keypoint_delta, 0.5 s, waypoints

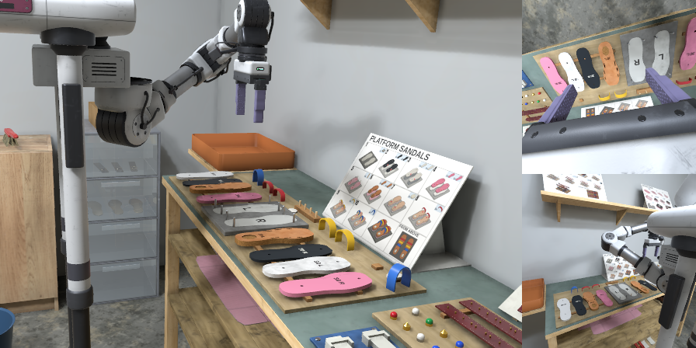R -18 177 1266, 0 100 0, -37 0 93, 110. Base. Camera 508, 1 25 97, 100 -6 0

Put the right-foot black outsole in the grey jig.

R567681432477500542521498463 B500500500
